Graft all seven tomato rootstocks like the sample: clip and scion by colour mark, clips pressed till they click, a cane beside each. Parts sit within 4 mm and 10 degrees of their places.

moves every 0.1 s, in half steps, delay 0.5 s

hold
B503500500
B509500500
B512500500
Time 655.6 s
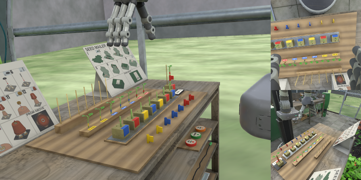C515 R501513463500600500438500422152t500408676i530590678m500590678r470590678e577421406

B508500500
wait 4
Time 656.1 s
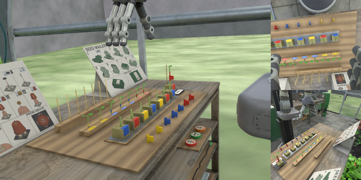C515 R498513466500600500438500422152t500408676i530590678m500590678r470590678e575421407

hold
hold
hold
hold
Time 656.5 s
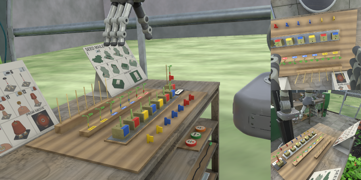C515 R498513466500600500438500422152t500408676i530590678m500590678r470590678e574421408

Ri500502499r500502499
Ri500510495r500510495
Ri500520490r500520490
Ri500523487r500523487
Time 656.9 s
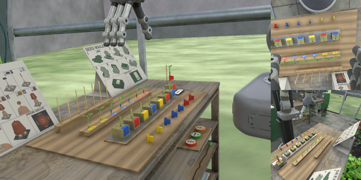C515 R498513466500600500438500422152t500408676i530590678m500590678r470590678e574421408

Ri500524484r500524484
hold
Ri500510492r500510492
hold
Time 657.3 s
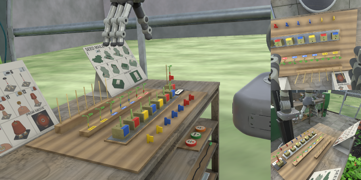C515 R498513466500600500438500422152t500408676i530599674m500590678r470599674e574421408

hold
R509512497t500508500m500493500
R518522495t500512500m500488500
R521526494499498502500t500511500m500489500
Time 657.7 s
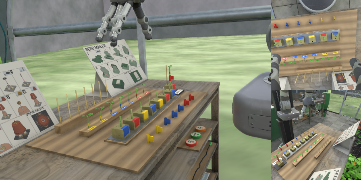C515 R498513466500600500438500422152t500407676i530623659m500590678r470623659e574421408

R521526494t500509499m500490499
R522526493499498502500t500508499m500489499
R522526493t500507500m500489500
R522526495499498502500t500507500m500488500
